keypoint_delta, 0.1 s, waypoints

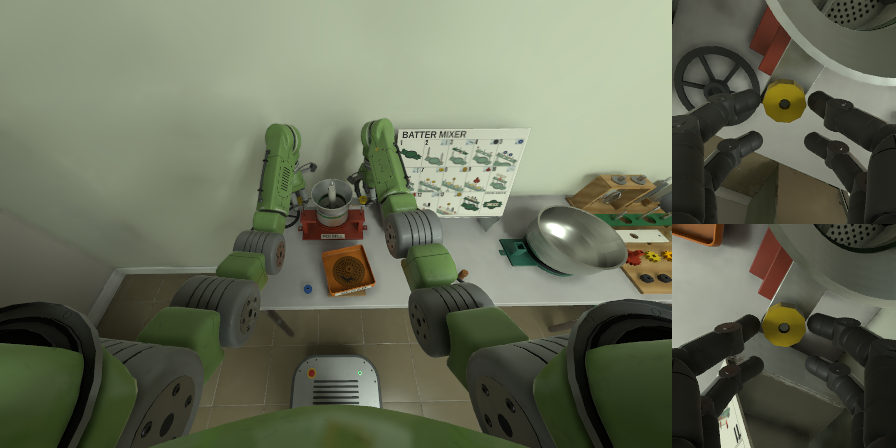R 116 618 555, 0 100 0, -53 0 85, 34, tips 19 -25 146, 18 25 147, -18 25 147, -18 -25 147. L -143 616 533, 0 100 0, 49 0 -87, 34, tips 18 25 147, 18 -25 147, -18 -25 146, -18 25 147. Base. Head 0 55. Camera 809, 0 82 57, 100 0 0

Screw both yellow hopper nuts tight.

R500501500498500506500499497t500500500i500499500m500499500r500502500 L501500500498500504502500496t500498500i500502500m500500500r500499500 B500500500 E500500
